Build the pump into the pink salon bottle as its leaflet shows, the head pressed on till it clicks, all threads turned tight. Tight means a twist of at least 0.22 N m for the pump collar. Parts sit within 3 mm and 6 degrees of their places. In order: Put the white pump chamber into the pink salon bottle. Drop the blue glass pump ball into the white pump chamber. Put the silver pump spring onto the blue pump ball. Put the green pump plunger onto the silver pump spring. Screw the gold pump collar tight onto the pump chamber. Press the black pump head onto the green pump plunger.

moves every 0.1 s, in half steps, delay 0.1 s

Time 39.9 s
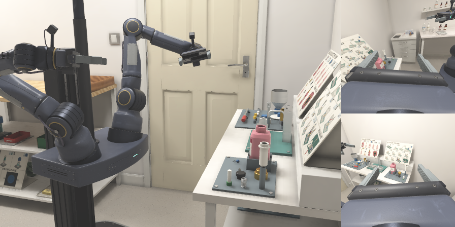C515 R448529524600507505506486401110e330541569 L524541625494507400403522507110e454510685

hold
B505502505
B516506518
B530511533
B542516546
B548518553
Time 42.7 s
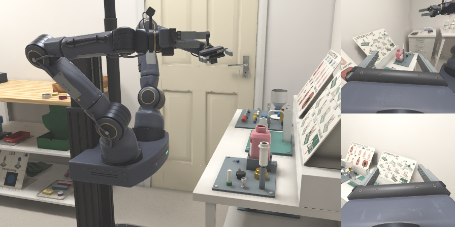C515 R526514525600500505505472404110e395522550 L553541647518507402404522484110e470510689

R605510454501530504500e596452479
R605532448504532509500e600460470
R598556443507534515500
R585580442513532522500
R575602442519530529500
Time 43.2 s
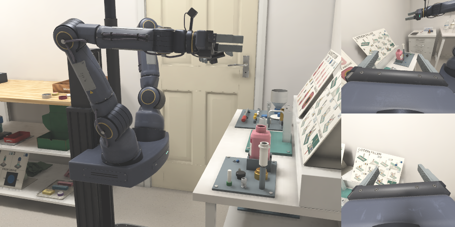C515 R554520512597507477480472406110e421510543 L553541647518507402404522484110e470511689

R560620450522528534500
R543628462525522538500e581512441
R526632472527518539500e572520437
R512632479531514538500e561528435
R503618497531508536500e551532442
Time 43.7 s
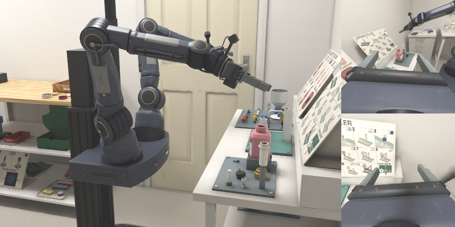C515 R570552500582543461465483408110e445512528 L553541647518507402404522484110e470510689

R493600506528504533500e540534448
R489586513527502529500e532532452
R489566513522500524500e524528462
R489548513516498519500e518522471
R492530510513498511500e510516481
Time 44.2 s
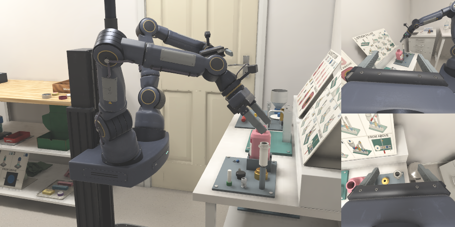C515 R569579501563573474465496406110e455520514 L553541647518507402404522484110e470510689

R495514505e506508488
R496502501502500502500
hold
hold
hold
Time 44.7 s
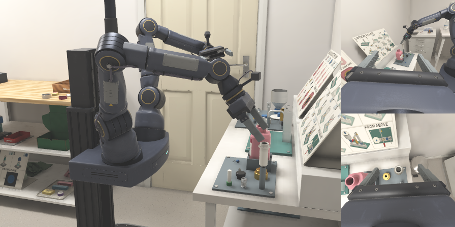C515 R568583502559578479466500406110e456522511 L553541647518507402404522484110e470510689

hold
hold
R498496500
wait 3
R506516499500500500460
R511534495500500500460
R509534496500500500460
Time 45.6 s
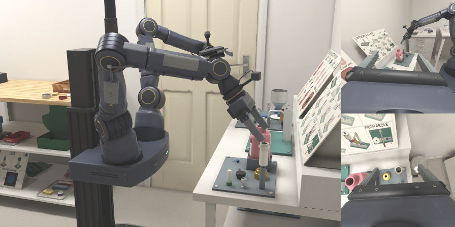C515 R568584502559578479466500406110e457523511 L553541647518507402404522484110e470510689

R504524499
R500512502500500500460
R498502502500500500462
hold
R498500500500500500461
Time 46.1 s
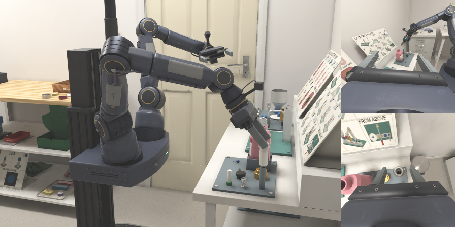C515 R570590502558578479466500406057e460525509 L553541647518507402404522484110e470510689

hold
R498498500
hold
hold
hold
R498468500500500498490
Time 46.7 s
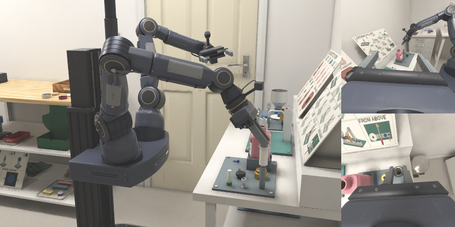C515 R570590502558578479466500406024e460525509 L553541647518507402404522484110e470510689

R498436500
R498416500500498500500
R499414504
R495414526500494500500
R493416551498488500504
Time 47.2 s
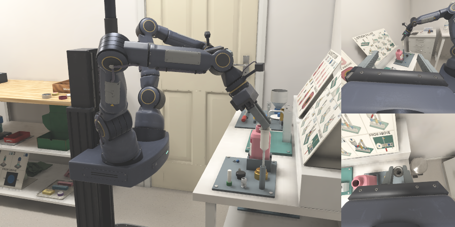C515 R570574502559578479466500406024e457522512 L553541647518507402404522484110e470510689

R490426574500488500490
R491442588500488500500
R499450595500488500500
R513456593500488502500
R529460594500488502500
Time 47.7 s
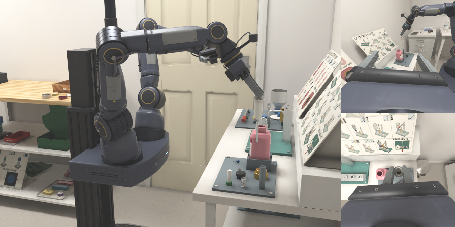C515 R569556522561578485477500403024e456518517 L553541647518507402404522484110e470510689

R540468589500488500500
R536484570500490500500
R525496550502492500500
R512500524
hold
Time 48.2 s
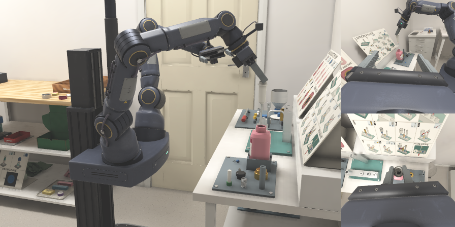C515 R578550543561579492487500401024e471520520 L553541647518507402404522484110e470510689

R498498500
hold
hold
R498520500
R496544501502500500500
R498560498504500499500
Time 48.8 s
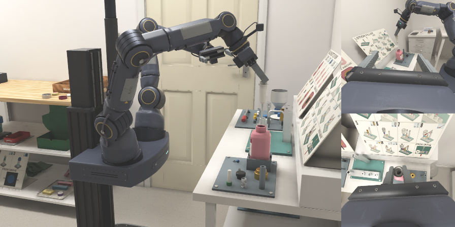C515 R578551544561579492487500401024e471520519 L553541647518507402404522484110e470510689

R498564498
R496560501
R496552501
R498542498
R498534498e506510490
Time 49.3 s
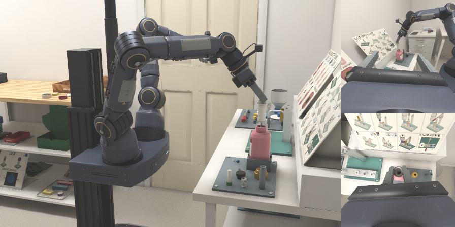C515 R578568544561579494487502401024e470522517 L553541647518507402404522484110e470510689

R498536500
R498546500
R498552500
R496548501
R496536499
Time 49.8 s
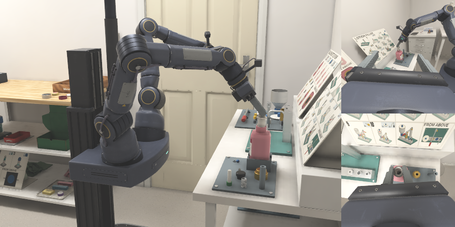C515 R578580544561579494487502401024e472524515 L553541647518507402404522484110e470510689

R498524500
R498510500
hold
hold
hold
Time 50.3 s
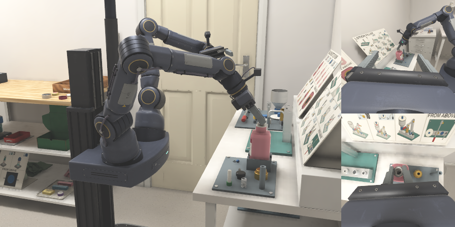C515 R578586544561579494487502401024e473525514 L553541647518507402404522484110e470510689

R498498500500500500515
hold
hold
hold
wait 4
R482496504500498500485
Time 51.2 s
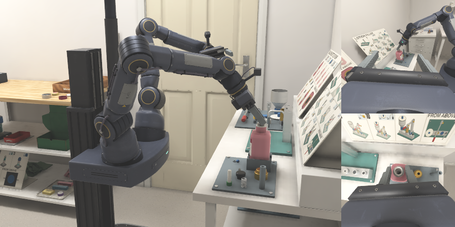C515 R578586544561579494487502401039e473525514 L553541647518507402404522484110e470510689

R463498510498494502500
R442518517498490502500
R431546523500490502500
R440570526500490502500
R461584525499490504500
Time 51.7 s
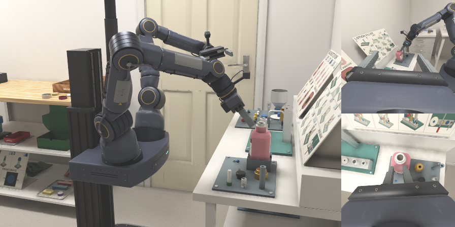C515 R567591548560580497493501400024e465521515 L553541647518507402404522484110e470510689

R479592525499490504500
R489592523498490502500e548528485
R493576516500492502500
R494556512500494502500
R497528505
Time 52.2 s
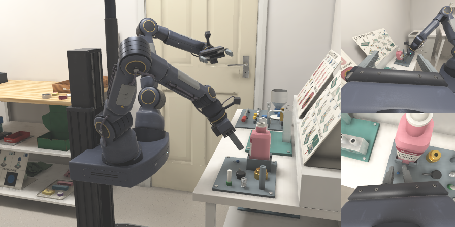C515 R561614554558581501502500400024e473526513 L553541647518507402404522484110e470511689

R498510500
hold
hold
R498516500
R498534500
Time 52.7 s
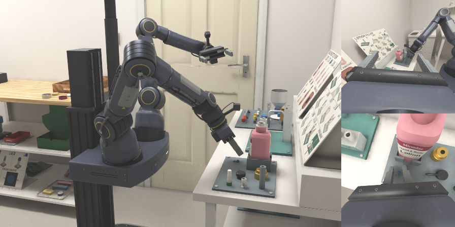C515 R561619554558581502503500400024e476528513 L553541647518507402404522484110e470511689

R498536500
R498524500
R496512501
hold
hold
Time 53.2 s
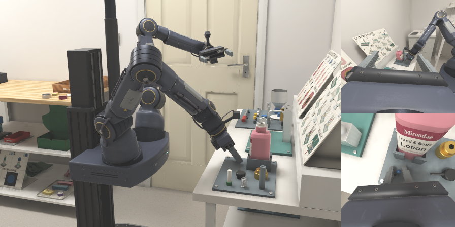C515 R561626555558582502503500400024e480531511 L553541647518507402404522484110e470511689

R500498498500500500485
hold
R498500500
hold
hold
hold
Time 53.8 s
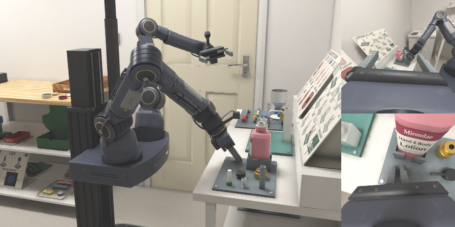C515 R561626554558582502503500400011e481531511 L553541647518507402404522484110e470510689

R498470498500500500497
R498440498
R500416500500502498500
R500404498
R499400494500502500500e448474507
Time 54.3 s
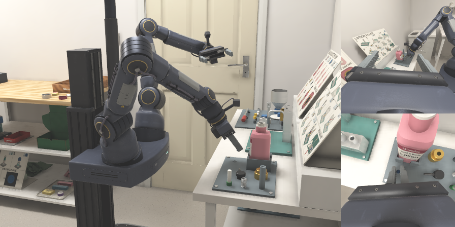C515 R561612554558581501502500400011e474525514 L553541647518507402404522484110e470511689

R502398489
R515406482500504502500
R532416479
R553432472500502500500
R566452465
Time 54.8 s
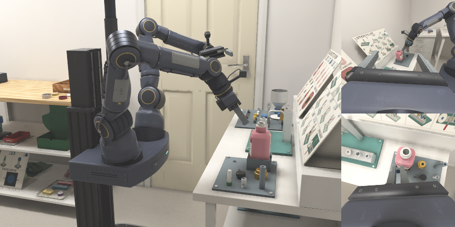C515 R566587550558582500500500400011e464521516 L553541647518507402404522484110e470510689

R561474470500502500500
R543492480
R520498489500502498500
R505498497
hold
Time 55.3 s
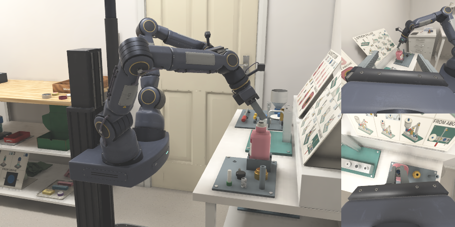C515 R578582544557582500499500400011e473526513 L553541647518507402404522484110e470510689

hold
hold
R498506498
R498514498
R498512500
hold
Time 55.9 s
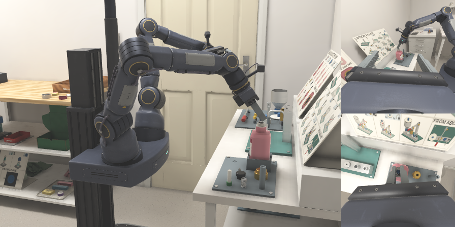C515 R578584544558582499499500400011e473526513 L553541647518507402404522484110e470510689

hold
hold
R496498499500500500515
hold
R498498500
hold
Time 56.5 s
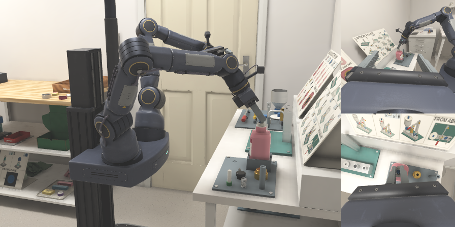C515 R578585544558582499499500400018e473526513 L553541647518507402404522484110e470510689

hold
hold
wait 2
R488492482500506498504
R477488460500512498500
R463502435500516498500
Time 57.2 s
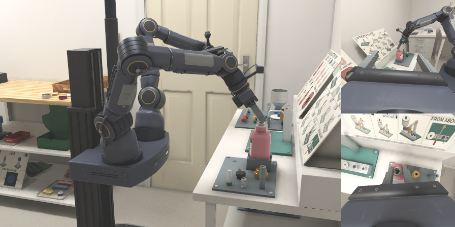C515 R577584542558581497495500400026e472525513 L553541647518507402404522484110e470510689

R453522418500516500500
R452536414500518500500
R453544416500518498500
R456554422500518498500
R459566427500520498500
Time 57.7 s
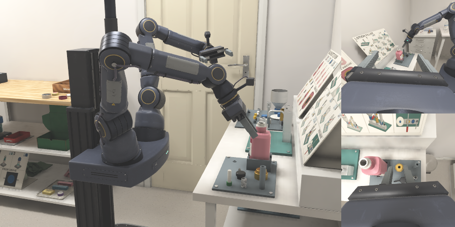C515 R566591522558581489481500402030e459521513 L553541647518507402404522484110e470510689

R465576436500520498500
R469576443500518500500e505512485
R477566460500514500500e511516483
R484552475500510500500
R492528490
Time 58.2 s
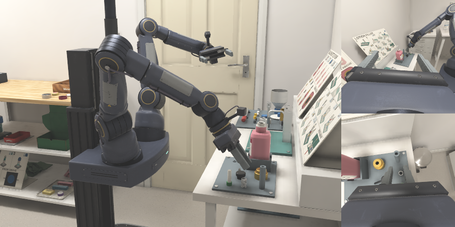C515 R558612505556580479464501407030e458523510 L553541647518507402404522484110e470510689

R495510497498502500500
hold
hold
hold
R498516500
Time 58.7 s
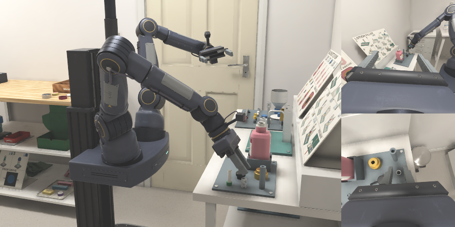C515 R557614504555580478463500407030e459524509 L553541647518507402404522484110e470510689

R497532503
R497534503
R498526500
R498514500
hold
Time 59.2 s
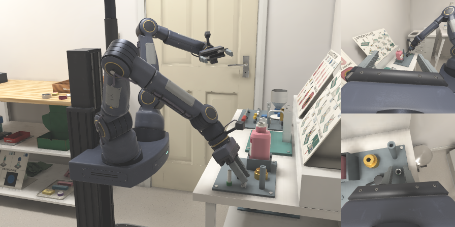C515 R557621504555580478463500407030e463527508 L553541647518507402404522484110e470510689

hold
R498498500500500500483
hold
hold
hold
hold
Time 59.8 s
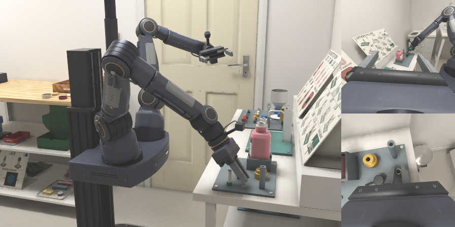C515 R557622504555580478463500407016e463527508 L553541647518507402404522484110e470510689

hold
R498470502500496498495
R502442508500494498500
R509424523500492500500
R519416539500490500500
R525414546500490500500
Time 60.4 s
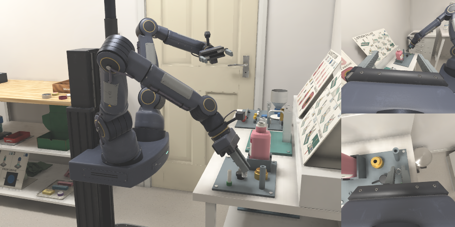C515 R558611507557580480466500406016e458523511 L553541647518507402404522484110e470510689

R525416550500490500500
R529418557502490500500
R532426562502490500500
R536438570500490500500
R542446577500490500500
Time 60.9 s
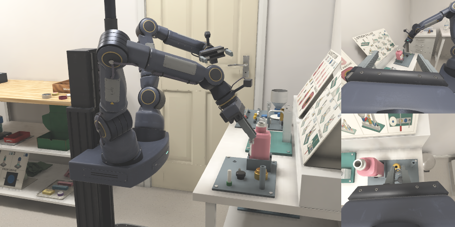C515 R566589521558580486476501403016e458520515 L553541647518507402404522484110e470510689

R544454578500490500500
R542462579500490500500
R532478562500492498500
R522492542500494498500
R511498520
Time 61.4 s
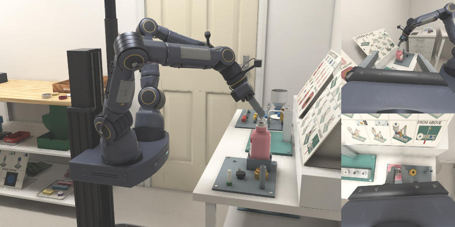C515 R577578541559580491484500401016e470522517 L553541647518507402404522484110e470510689

R502498508
R498498500
hold
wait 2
R496506501e505506493
R496512501500500502500
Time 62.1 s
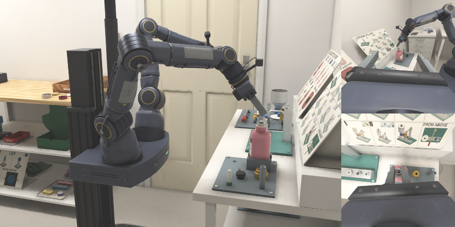C515 R578578544560580492486500401016e472523517 L553541647518507402404522484110e470510689

R498514498
R498514498
R496520501
R498522500
R498512500
